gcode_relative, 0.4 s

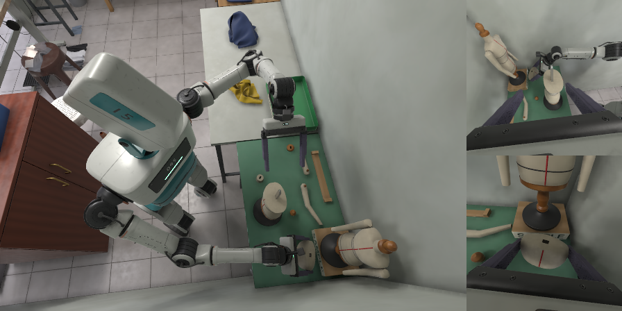R 731 30 874, 59 37 -72, 51 -86 -2, 115. L 473 207 1188, 44 -55 -71, -78 -62 0, 112. Base. Camera 487 -127 1950, -22 33 -92, 85 52 -2

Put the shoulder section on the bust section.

T1 G91 G1 X-58.0 Y-17.5 Z8.4 A-2.4 B13.9 C6.6 S105.1
T2 G91 G1 X-0.1 Y0.0 Z-0.5 A0.0 B0.2 C-0.2 S112.1
